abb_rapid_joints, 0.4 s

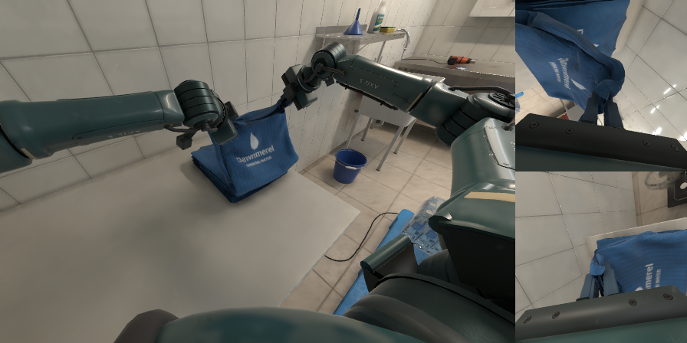R joints 99 68 -86 89 -101 58 103, 613 -404 1072, 71 7 -70, -68 -16 -71, 9. L joints 103 -2 -97 79 -124 51 6, 562 -191 1065, 67 -47 -57, 70 15 70, 10. Torso joints 358. Base. Head -28 40. Camera 105 -40 1296, 68 -36 -64, -47 -88 0
T_ROB_R: MoveAbsJ [98.8,67.6,-86.4,88.9,-100.6,58.1,103.5], vmax, fine, tool0;
T_ROB_R: g_MoveTo 9.0;
T_ROB_L: MoveAbsJ [103.4,-2.0,-97.0,79.5,-123.8,51.3,6.3], vmax, fine, tool0;
T_ROB_L: g_MoveTo 10.5;
Set_torso [358.0];
Set_base [0.0,0.0,0.0];
Set_head [-28.0,40.0];

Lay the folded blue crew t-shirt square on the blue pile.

T_ROB_R: MoveAbsJ [97.6,65.0,-86.7,85.8,-100.8,57.2,102.9], vmax, fine, tool0;
T_ROB_R: g_MoveTo 7.1;
T_ROB_L: MoveAbsJ [101.9,-1.9,-97.6,77.5,-123.9,49.4,4.7], vmax, fine, tool0;
T_ROB_L: g_MoveTo 8.2;
Set_base [0.3,0.0,0.0];
